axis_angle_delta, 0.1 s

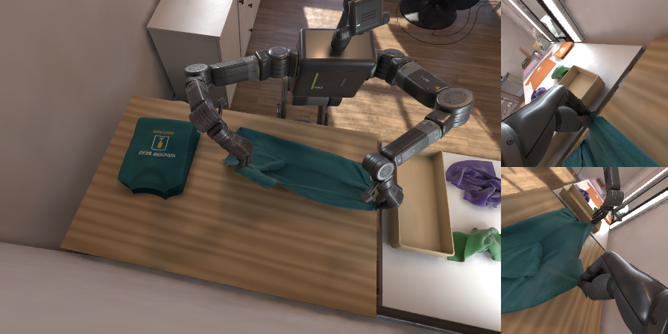R 477 -352 256, 19 -3 -98, 19 98 0, 0, tips 13 48 122, 21 48 125, 2 49 125, -13 47 121, -28 49 109. L 590 162 136, 0 0 -100, -53 -85 0, 0, tips 14 -41 125, 21 -53 126, 4 -48 125, -12 -47 121, -27 -49 109. Base. Camera 861 -297 1070, -40 -2 -92, -3 100 -1

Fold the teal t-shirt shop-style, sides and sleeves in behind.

right position: -0.2 0.4 0.8; rotation: -0.37 -0.80 -0.47 1.1; thumb: 0.7 2.9 -1.7; index: -0.3 -2.0 -1.1; middle: 0.3 -1.0 -0.5; ring: 0.0 0.0 0.0; little: 0.0 0.0 0.0
left position: -0.1 0.1 0.1; thumb: 0.6 -3.9 -2.1; index: -0.2 2.4 -1.1; middle: 0.1 0.9 -0.5; ring: 0.0 0.0 0.0; little: 0.0 0.0 0.0
base: 0.0 0.0 0.0
